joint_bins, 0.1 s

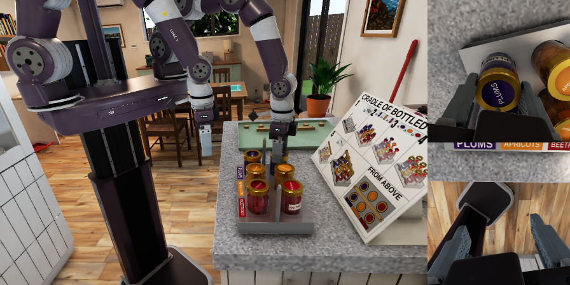R joints -50 20 50 81 0 28 1, 300 99 175, 0 -1 -100, 77 -64 0, 80. L joints 13 40 38 79 -1 22 3, 455 279 111, 1 1 -100, 25 -97 0, 55. Torso joints 948. Base. Camera 760 -334 480, -63 65 -43, 73 68 -6

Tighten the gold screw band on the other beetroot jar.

128 128 128 128 128 128 128 218 128 128 128 128 128 127 128 122 128 128 128 128
